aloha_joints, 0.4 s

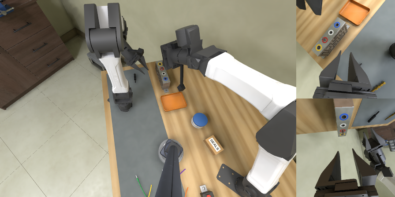R joints 66 30 74 23 93 2, 301 220 950, 38 71 -60, -88 47 0, 38. L joints -40 2 126 72 56 27, 247 312 886, 13 -61 -78, -94 18 -30, 26. Camera -108 37 1426, 38 27 -88, 58 -81 0
[-0.698, 0.040, 2.203, 1.260, 0.984, 0.478, 0.34, 1.150, 0.520, 1.299, 0.394, 1.624, 0.036, 0.51]

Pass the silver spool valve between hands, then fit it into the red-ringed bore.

done
